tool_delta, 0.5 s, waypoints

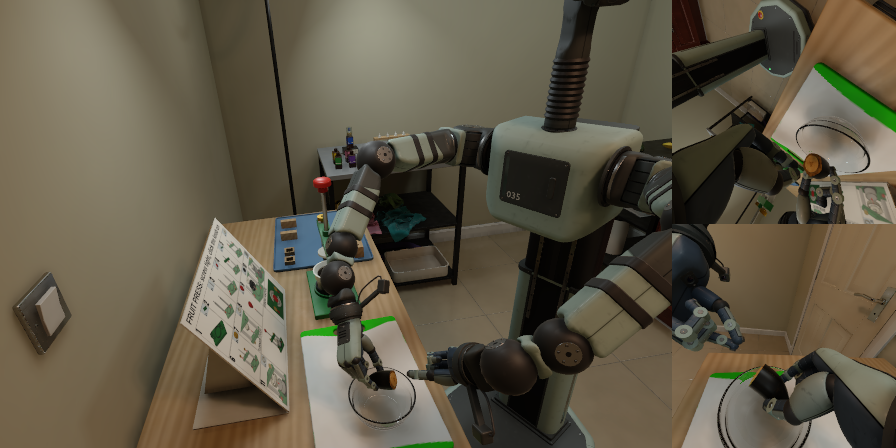R 34 589 520, 53 82 -22, -41 2 -91, 13, tips 12 22 105, 12 57 106, 6 37 53, -8 37 47. L 100 550 489, -85 40 33, -51 -55 -66, 0, tips 12 -31 104, 16 -40 105, 6 -37 58, -8 -35 51. Base. Camera 1529, -3 45 89, 100 7 0

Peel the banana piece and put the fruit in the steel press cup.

R500500500500500500487t501509498i501491498m500500500r500500500 L505492520497496498500t500497499i500499500m500500500r500500500 B500500500
